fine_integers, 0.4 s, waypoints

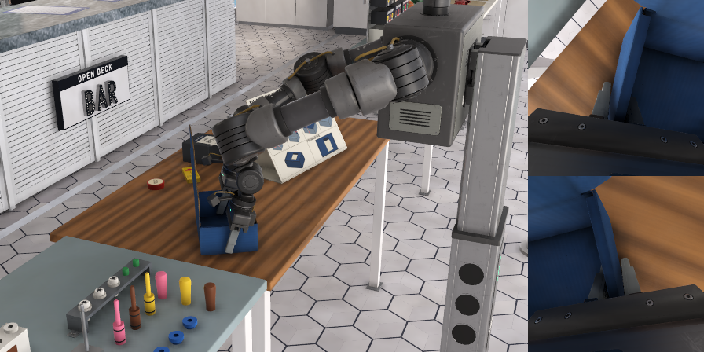R 635 15 26, 28 18 -94, 53 -85 0, 18. L 509 212 21, 25 15 -96, 53 -85 0, 18. Base. Camera -248 1702 924, 37 -85 -39, -92 -40 -1
63543,1538,2583,-28890,-8312,-4981,1813,50939,21182,2065,-29167,-8390,-4313,1761,0,0,0

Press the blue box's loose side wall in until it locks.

63325,2096,6734,-28829,-8316,-5042,4541,51612,20925,3568,-28874,-8285,-5027,4442,7,0,6
